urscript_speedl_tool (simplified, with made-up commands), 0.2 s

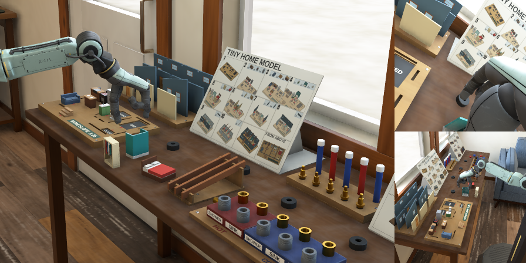R -185 627 1776, 3 100 2, 88 -3 47, 46, tips 19 12 149, 19 101 150, 8 52 90, -13 48 79. Base. Camera 721, 1 36 93, 100 -2 0

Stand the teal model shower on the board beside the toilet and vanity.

speedl(in_tool([-0.123, -0.010, 0.007, 0.05, 0.03, -0.62]), a=5)
rq_move(154)
set_thumb([0.000, 0.000, 0.000])
set_index([0.000, 0.000, 0.000])
set_middle([0.000, 0.000, 0.000])
set_ring([0.000, 0.000, 0.000])
set_base([0.000, 0.000, 0.00])
